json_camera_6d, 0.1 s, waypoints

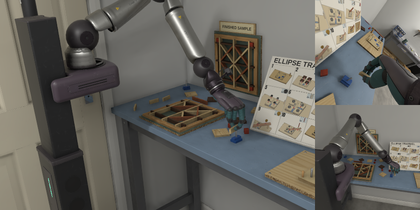R 276 74 1304, 12 95 30, 66 15 -74, 3, tips 15 37 124, 24 55 125, 6 55 125, -10 42 56, -22 42 51. Base. Camera 1508, -8 -93 -35
{"arm": {"position": [0.276, 0.074, 1.304], "rotation": [0.745, -0.288, 0.601, 0.655, 0.151, -0.740], "gripper": 0.003, "thumb": [0.015, 0.037, 0.124], "index": [0.024, 0.055, 0.125], "middle": [0.006, 0.055, 0.125], "ring": [-0.010, 0.042, 0.056], "little": [-0.022, 0.042, 0.051]}, "base": [0.000, 0.000, 0.000]}

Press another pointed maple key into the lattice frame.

{"arm": {"position": [0.242, 0.067, 1.328], "rotation": [0.640, -0.317, 0.700, 0.757, 0.106, -0.644], "gripper": 0.001, "thumb": [0.016, 0.051, 0.119], "index": [0.022, 0.047, 0.122], "middle": [0.006, 0.047, 0.121], "ring": [-0.010, 0.043, 0.056], "little": [-0.022, 0.042, 0.051]}, "base": [0.000, 0.000, 0.001]}
